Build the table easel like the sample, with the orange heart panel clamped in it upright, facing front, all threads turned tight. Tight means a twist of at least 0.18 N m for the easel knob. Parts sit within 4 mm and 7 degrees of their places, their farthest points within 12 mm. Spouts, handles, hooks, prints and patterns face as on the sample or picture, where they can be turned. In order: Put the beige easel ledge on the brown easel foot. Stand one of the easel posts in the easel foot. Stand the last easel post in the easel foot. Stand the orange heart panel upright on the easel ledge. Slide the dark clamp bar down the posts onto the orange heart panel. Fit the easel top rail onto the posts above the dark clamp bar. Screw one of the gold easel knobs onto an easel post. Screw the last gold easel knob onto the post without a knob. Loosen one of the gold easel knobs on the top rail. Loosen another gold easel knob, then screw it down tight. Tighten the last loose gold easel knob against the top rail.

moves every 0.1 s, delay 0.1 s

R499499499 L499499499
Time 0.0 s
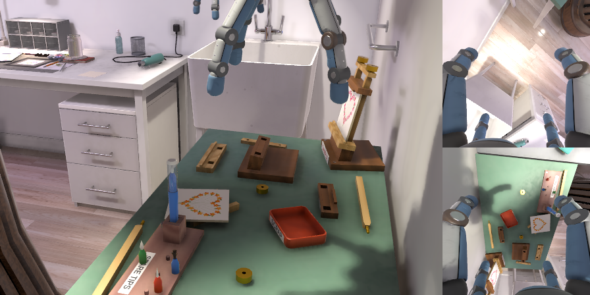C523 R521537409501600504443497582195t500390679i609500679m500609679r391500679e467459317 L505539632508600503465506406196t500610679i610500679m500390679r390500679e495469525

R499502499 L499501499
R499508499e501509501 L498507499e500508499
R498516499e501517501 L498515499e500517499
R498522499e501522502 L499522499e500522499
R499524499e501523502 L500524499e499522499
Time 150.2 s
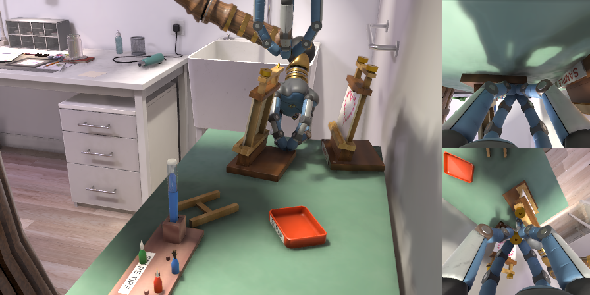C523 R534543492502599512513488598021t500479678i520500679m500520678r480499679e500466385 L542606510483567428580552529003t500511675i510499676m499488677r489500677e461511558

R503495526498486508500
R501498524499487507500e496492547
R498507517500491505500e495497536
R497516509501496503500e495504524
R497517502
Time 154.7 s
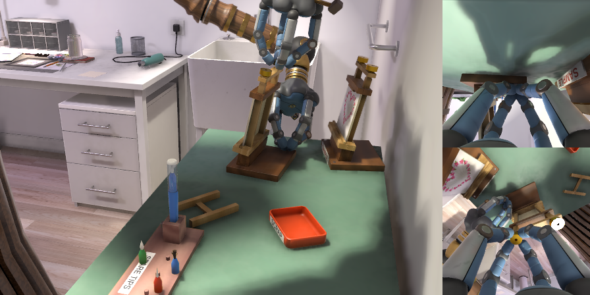C523 R533553507484599507402484512021t500479678i520499679m501520678r480500679e497465410 L542606510483567428580552529003t500511675i510499676m499488677r489500677e460511558

R498499499493546503500m499491496
R499499499493545503500
R499499499493545504500e498501506
R499499499493545504500
R499499499493545503500i487502493
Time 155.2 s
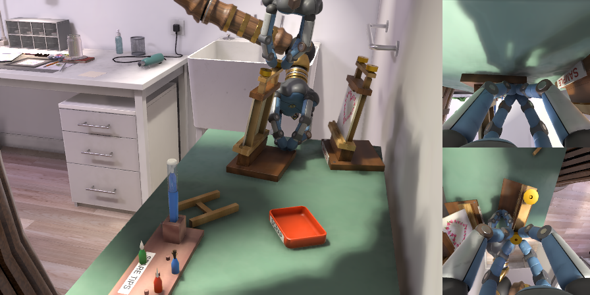C523 R533553507484598507456486589021t500479678i520499679m501520679r480500679e496467411 L542606510483567428580552529003t500511675i510499676m499488677r489500677e460511558

R499500499493545503500e498502505
R499499498493545503500
R499499499492546503500
R498499499493546503500e490523508
R499499499493546503500e487527508
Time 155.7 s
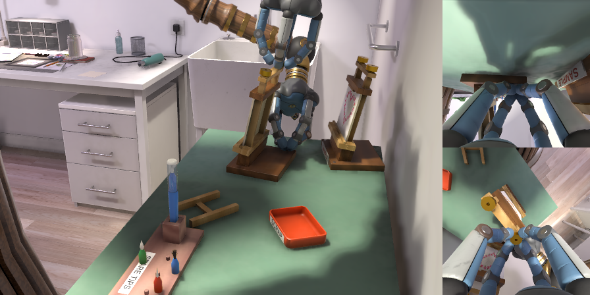C523 R534553507484599507532499595021t500479678i520500679m501520679r480500679e496468411 L542606510483567428580552529003t500511675i510499676m499488677r489500677e460511558

R499500498492547503500
R499500498492547503500m498490495r513498494
R499499499493547503500
R498499499493547503500e497504505
R498500498492548503500
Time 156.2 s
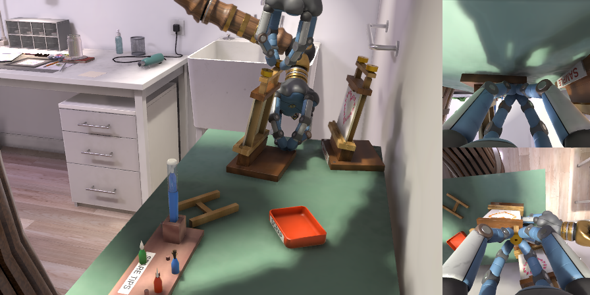C523 R534553507484599507593513534021t500479678i520500679m500520679r479499679e491478412 L542606510483567428580552529003t500511675i510499676m499488677r489500677e460511558

R499499498492548503500e497502506
R499499499493547503500
R499500499493547503500
R498500499493548504500e497503506
R498499499493548504500t500505497i490500495m499492496r511500494
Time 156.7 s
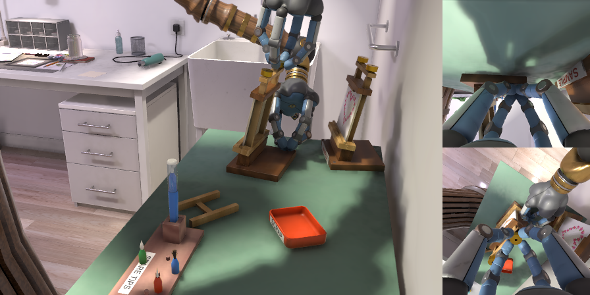C523 R534554507484599507576517438021t500480678i520500679m500520679r479499679e489481413 L542606510483567428580552529003t500511675i510499676m499488677r489500677e461511558

R498499499492548503500t500502499i496500498m500497498r504500498
R498499499492547503500t500499500i501500500m500501500r499500500e487516513
R498500499493547503500t500499500m500501500
R498500499492548503500t500498500i501500500m500502500r498499500
R499499498494537502500t500498500i502500500m499502500r497499500
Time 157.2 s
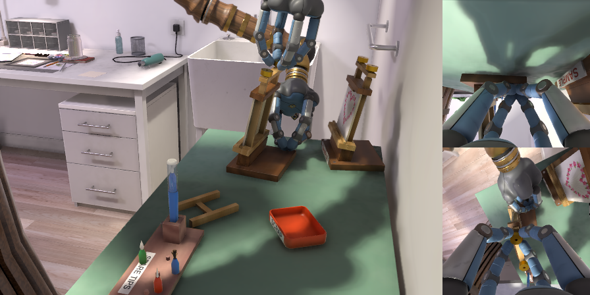C523 R533553507484598507505508400024t500478678i521500679m500522679r478500679e485487416 L542606510483567428580552529003t500511675i510499676m499488677r489500677e460511558

R499499499497518501500t500495500i506501500m499506500r494500500
R499498499499503500500t500492501i510501500m500509500r491500500
R499498499500495499500i508500500r493501500
R499499499503483498500
R499499499506466497500m500502500
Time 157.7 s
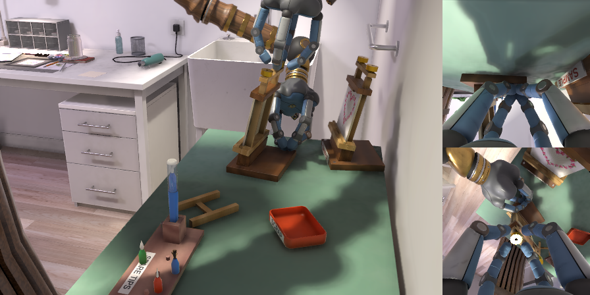C523 R533553507484598507474502404040t500470679i530500679m500530679r470499679e483488417 L542606510483567428580552529003t500511675i510499676m499488677r489500677e460511558

R499499498507455497500t500499500
R498499499508452497500
R499499499508451496500
R499499499508451496500e507489499
R499498499508452497500
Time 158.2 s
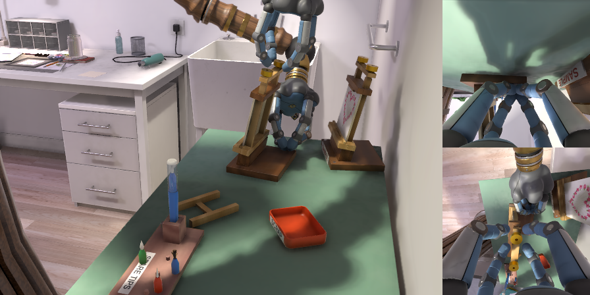C523 R533553507485599507559515421044t500468679i531500679m500532679r469500679e486485415 L542606510483567428580552529003t500511675i510499676m499488677r489500677e460511558

R499498499508453497500
R498499499508454497500
R499499499507454497500e504490501
R499499499507454497500
R499499499508454496500
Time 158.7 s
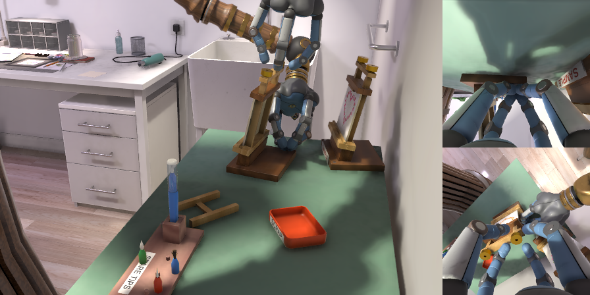C523 R533553507484599507598516491044t500468679i531500679m500532679r469500679e488483414 L542606510483567428580552529003t500511675i510499676m499488677r489500677e460511558

R498499498508454497500e504492501
R499498498507454497500
R499498499507454496500
R498499499507454496500
R498499499507453497500e504491503
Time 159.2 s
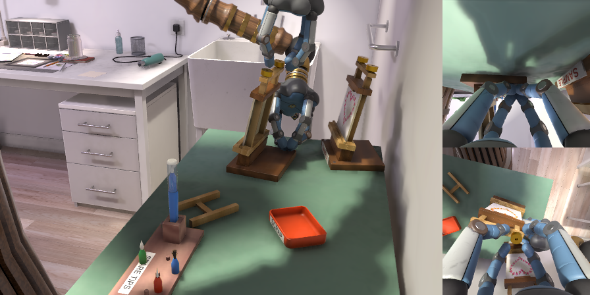C523 R534553507485599507563504578044t500468679i531500679m500532679r469500679e490479412 L542606510483567428580552529003t500511675i510499676m499488677r489500677e461511558

R499499499508453497500
R500499499508454497500
R499499499507454497500e502492505
R498499499507454496500
R499499499508454496500
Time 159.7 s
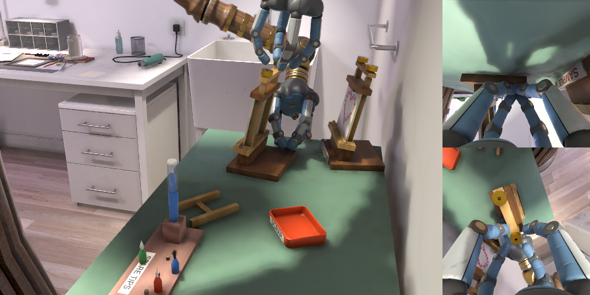C523 R533553507484598507487491599044t500468679i531500679m500532679r469500679e492476412 L542606510483567428580552529003t500511675i510499676m499488677r489500677e460511558

R499499498508454497500e503492503
R499499499507454497500
R499499499507454496500
R498499499508454496500
R499498498508454496500e503494501
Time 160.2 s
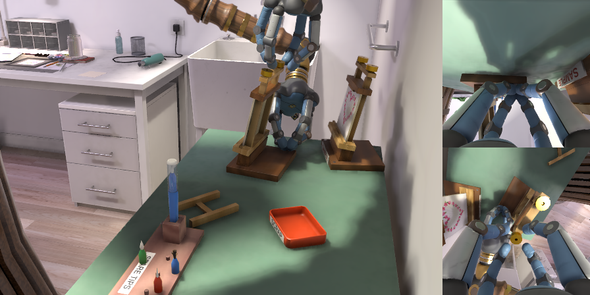C523 R533553507484599507411483542044t500468679i531500679m500532679r469500679e493474411 L542606510483567428580552529003t500511675i510499676m499488677r489500677e460511558

R498499499507454497500
R499499499507454497500
R498500499508454496500
R499499499508454496500e502494502
R498499499507454497500t500501500i499500500m500499500r501500500e503488505
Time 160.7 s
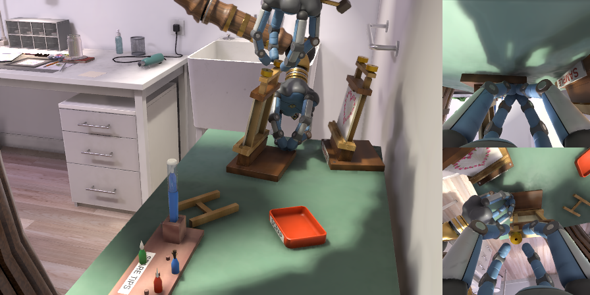C523 R534553507484599507408488464044t500468679i531500679m500532679r469500679e494472411 L542606510483567428580552529003t500511675i510499676m499488677r489500677e460511558

R499498499505467498500t500505500i494500500m500495500r505500500
hold
Rt500505500i494500500m500495500r506500500
R499499498500502500500t500505500i494500500m500495500r506500500
Rt500505500i494500500m500495500r506500500
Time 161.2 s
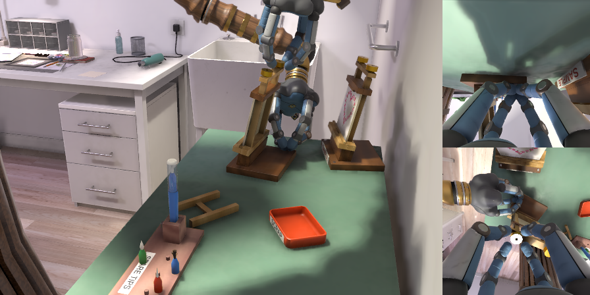C523 R533553507484598507434494425034t500473679i526500679m500527679r473500679e495469411 L542606510483567428580552529003t500511675i510499676m499488677r489500677e460511558

Rt500505500i494500500m500494500r506500500
R498499499t500505500i493500500m500494500r506500500
Rt500501500i498500499m500494500r501500499
Rt500502498i495500497m500497498r505500497
R499500499499505500500t500505497i491500495m500493496r509500495
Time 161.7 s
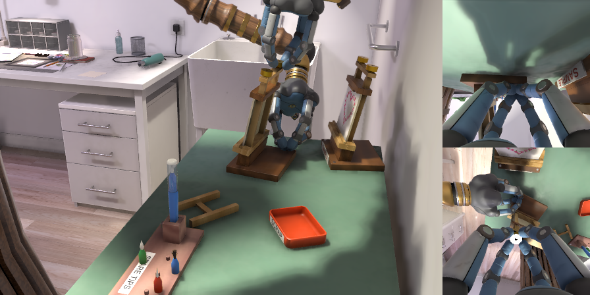C523 R533553507484598507433494426023t500478680i521500680m500521680r478500680e495469411 L542606510483567428580552529003t500511675i510499676m499488677r489500677e460511558

R499500499498511501500t500509495i486500493m500490493r514500493
R498499499497522501500t500509496i486500493m500488494r514500493
R498499499495536502500m500489494
R499499499493544503500
R499499499493545503500
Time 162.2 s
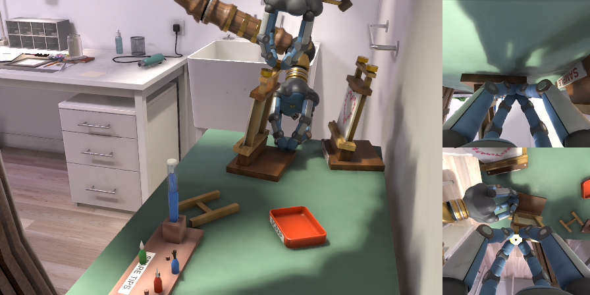C523 R533553507484599507412489454020t500480679i519500679m500520679r480500679e495471410 L542606510483567428580552529003t500511675i510499676m499488677r489500677e460511558

R498499500493545503500
R499499499493546504500e498502506
R499499499493547504500
R499499499492548503500
R498499499492548503500
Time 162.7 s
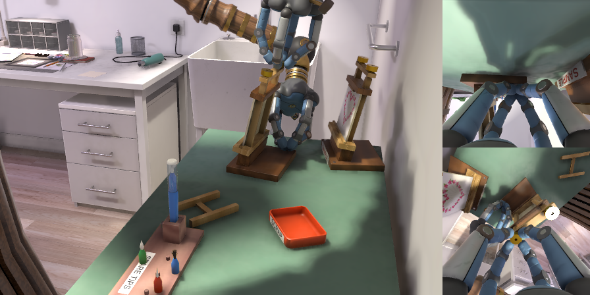C523 R534553507484598507414482548020t500480679i519500679m500520678r480500679e493474411 L542606510483567428580552529003t500511675i510499676m499488677r489500677e460511558

R499499499492548503500e497502506
R499499499493547503500
R499499499493547504500
R499499499493548504500e498502506
R499499499492548503500
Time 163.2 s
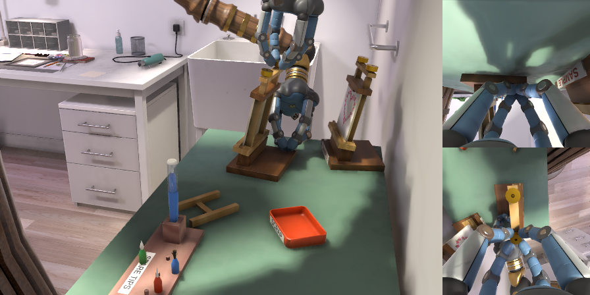C523 R533553507484598507478489597020t500480679i519500679m499520678r480500679e492477412 L542606510483567428580552529003t500511675i510499676m499488677r489500677e460511558

R499499498492547503500
R498499498493547503500
R499499499493548503500e498502505
R499500499492548504500i487498493m502489494
R499500499492547504500
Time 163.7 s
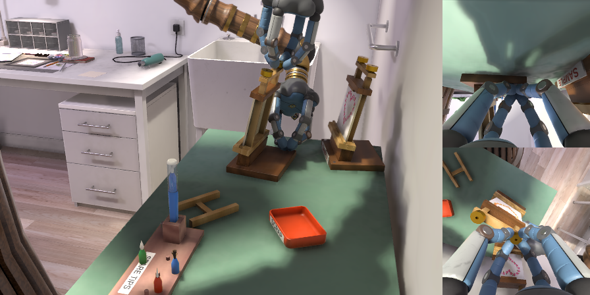C523 R533553507484599507564505577020t500480679i519500679m499520679r480500679e490479412 L542606510483567428580552529003t500511675i510499676m499488677r489500677e460511558

R498499499492547503500
R498499499493548503500e497504504
R498499498493548503500
R499500498492547503500
R498500499492547503500
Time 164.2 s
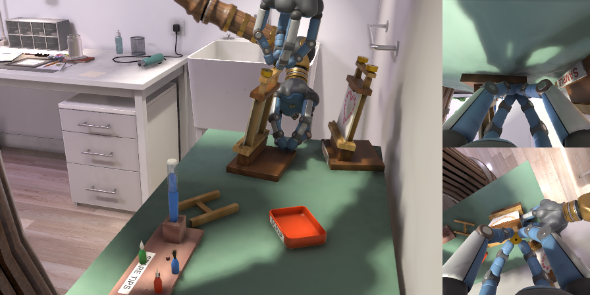C523 R533553507484598507599516495020t500480679i519500679m500520678r480500679e488482413 L542606510483567428580552529003t500511675i510499676m499488677r489500677e460511558

R499499499492548503500e497502506
R499499499492548503500
R499500499492547503500t500506497i490499495m501492496r510500495
R498499499493547503500t500502499i497500499m500497499r504500499
R498499499493547503500t500499500i501500500m500501500r499500500e496503505
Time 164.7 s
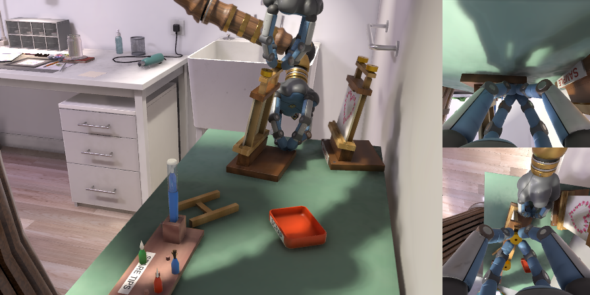C523 R534554507484598507555515417020t500480679i519500679m500520679r480500679e486486416 L542606510483567428580552529003t500511675i510499676m499488677r489500677e460511558

R498500499492547503500t500499500i501500500m500501500r499500500
R498500499492547503500t500498499i501500499m500502499r498500499
R498500499494536502500t500498499i502500499m500502499r498500499
R499499499497517501500t500494500i507500500m500506500r494500500
R499499499500502500500t500491501i512500500m500510501r490499500
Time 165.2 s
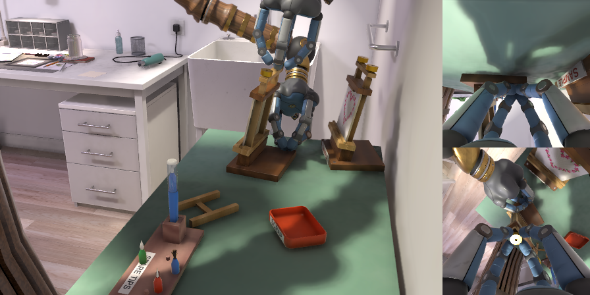C523 R533554507484598507472502404027t500477678i522499679m500523678r477500679e482489418 L542606510483567428580552529003t500511675i510499676m499488677r489500677e460511558

R499499499501494499500i509500500m500508501r492500500
R499499498503481498500t500496500m500505500r495500500e505493499
R499498499506464497500e510487497
R499498499507454497500
R499499499508452497500
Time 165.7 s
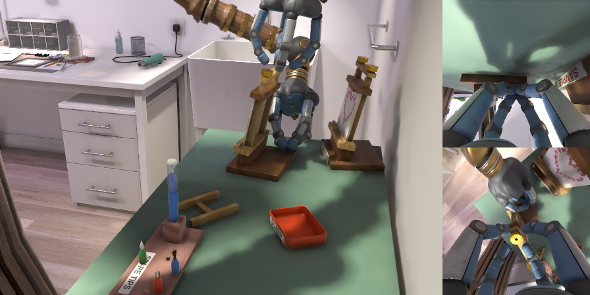C523 R533554507485599507500507400043t500468679i532500679m500532679r468500679e484487416 L542606510483567428580552529003t500511675i510499676m499488677r489500677e460511558

R499499498508452497500e506490499
R499499498508452496500
R499499499508452496500
R498499499508453497500e506490501
R499498499507453497500
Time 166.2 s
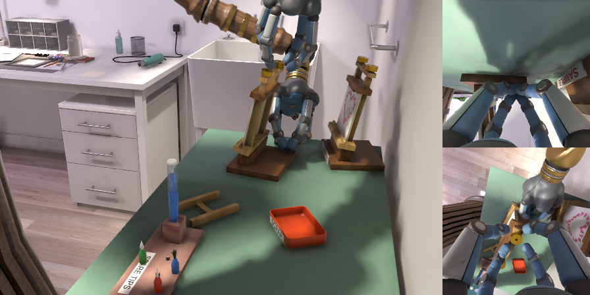C523 R533554507485599507580516442044t500468679i532500679m500532679r468500679e487484414 L542606510483567428580552529003t500511675i510499676m499488677r489500677e460511558

R499498499507454497500
R498499499508454497500i499500500
R499499499508454497500
R499499499507454497500e504490503
R499499499507454496500
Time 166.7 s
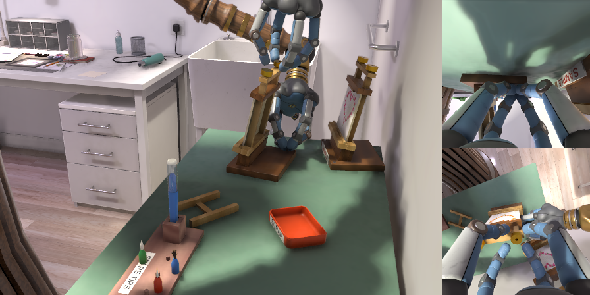C523 R533553507484598507595513528044t500468679i532500679m500532679r468500679e489481413 L542606510483567428580552529003t500511675i510499676m499488677r489500677e460511558

R499499499508454496500
R499499499508454497500
R499498498507454497500e504490504
R498499499507454497500
R499499499507454496500
